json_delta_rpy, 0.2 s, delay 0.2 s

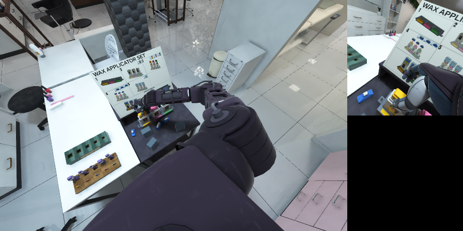R 509 -148 174, 1 31 -95, 100 -1 1, 49, tips 13 8 105, 20 70 105, 5 70 106, -8 34 54, -18 33 48. Base. Head -44 61. Camera 97 -49 783, 35 -34 -87, -69 -72 0

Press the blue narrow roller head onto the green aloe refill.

{"arm": {"position": {"x": -1.2, "y": 19.4, "z": -22.5}, "rotation": {"roll": -6.9, "pitch": -2.1, "yaw": 11.9}}}
